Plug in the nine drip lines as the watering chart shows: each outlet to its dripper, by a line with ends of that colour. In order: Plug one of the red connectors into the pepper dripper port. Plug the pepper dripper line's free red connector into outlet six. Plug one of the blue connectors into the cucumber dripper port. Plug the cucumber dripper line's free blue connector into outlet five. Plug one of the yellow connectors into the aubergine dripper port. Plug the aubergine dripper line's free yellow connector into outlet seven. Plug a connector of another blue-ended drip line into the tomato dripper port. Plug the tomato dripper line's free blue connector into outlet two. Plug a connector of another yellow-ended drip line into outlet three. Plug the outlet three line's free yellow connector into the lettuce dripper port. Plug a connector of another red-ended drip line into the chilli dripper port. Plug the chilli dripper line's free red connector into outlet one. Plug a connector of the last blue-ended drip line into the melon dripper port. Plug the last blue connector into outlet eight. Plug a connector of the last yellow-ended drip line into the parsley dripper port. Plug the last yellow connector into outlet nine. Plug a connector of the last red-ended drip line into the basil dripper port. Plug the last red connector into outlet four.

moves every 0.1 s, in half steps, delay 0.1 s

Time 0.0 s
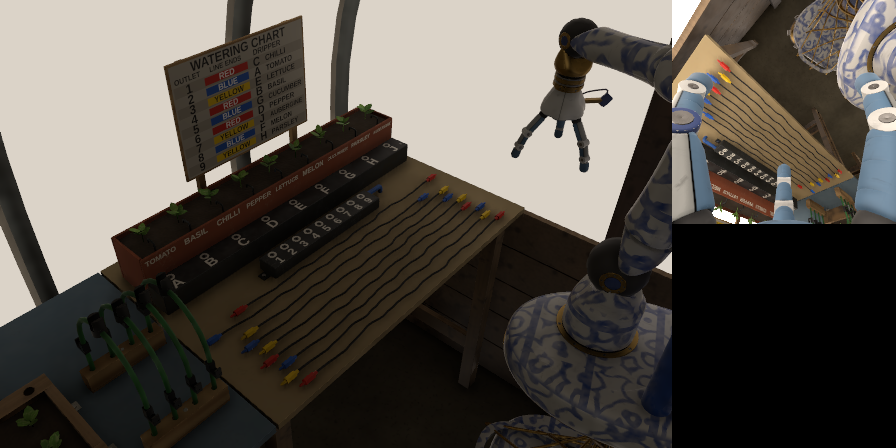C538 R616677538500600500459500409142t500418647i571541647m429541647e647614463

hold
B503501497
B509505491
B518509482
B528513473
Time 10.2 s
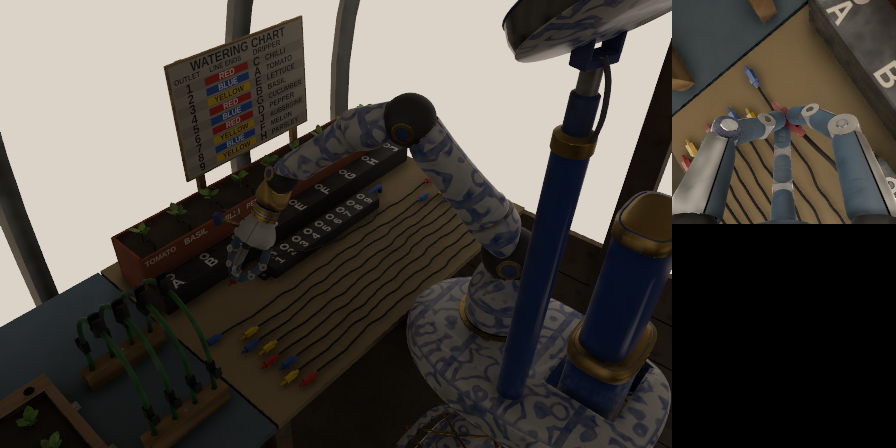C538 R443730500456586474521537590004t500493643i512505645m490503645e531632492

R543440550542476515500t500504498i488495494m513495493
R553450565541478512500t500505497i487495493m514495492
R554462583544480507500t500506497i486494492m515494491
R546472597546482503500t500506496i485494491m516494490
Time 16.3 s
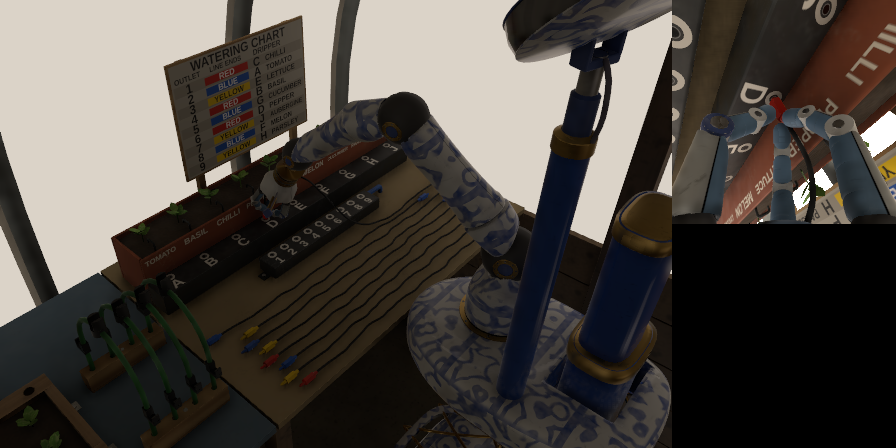C538 R452734566461585536438447558008t500482647i509502643m491502643e530636501

R496520500
R498526499
R501530498
R501532498i494497497m506498497
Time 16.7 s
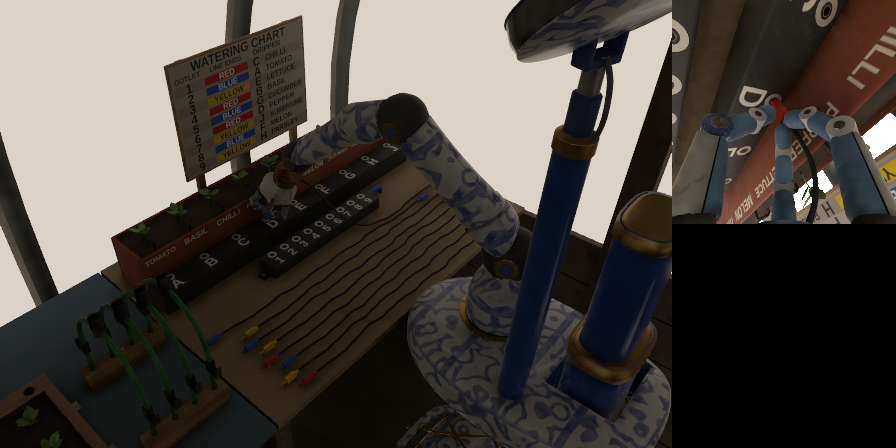C538 R452735566460584537439446558009t500482647i508505643m491505643e529637501

R500534500
R499534502
R496532502m506495498
hold
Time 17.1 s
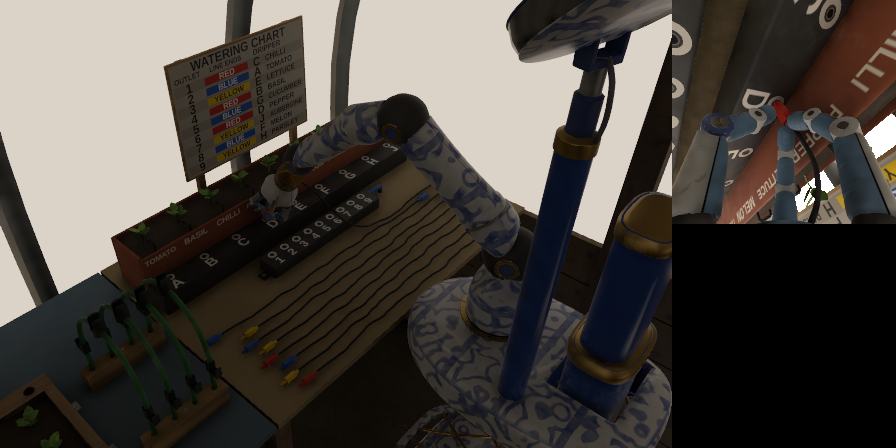C538 R452736566460583538439445557012t500482647i508508642m491508643e529637501

R495530504
R494530506
hold
R496522502
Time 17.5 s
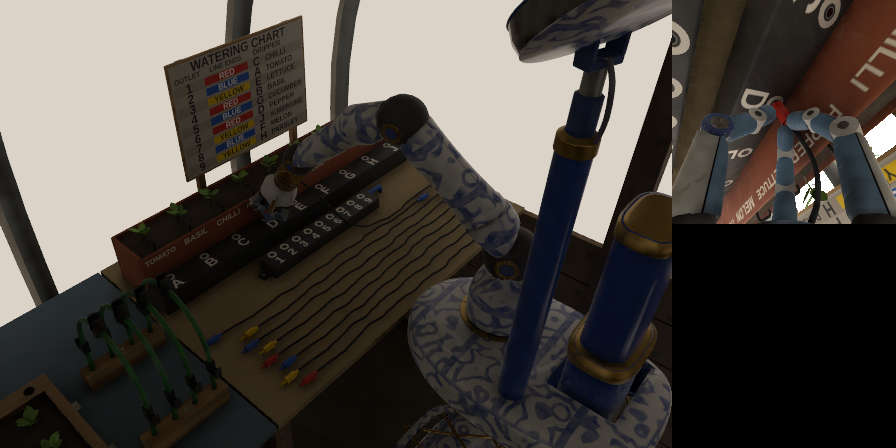C538 R452736566460583538439445557011t500482647i508507642m491507642e528637502

R499512502
R499502502
R499496502
hold
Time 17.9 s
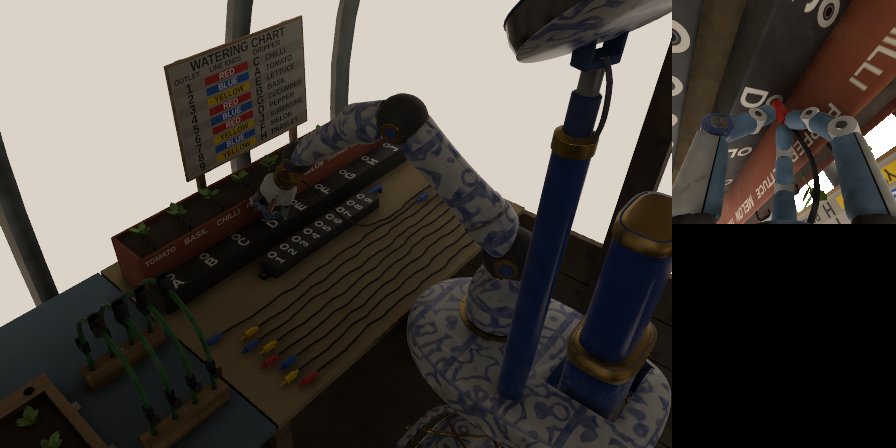C538 R452735566461584537439446558009t500482647i508505643m491505643e529637501

Ri494499497m505500498
R500500500
Ri495499498
Rm504500499
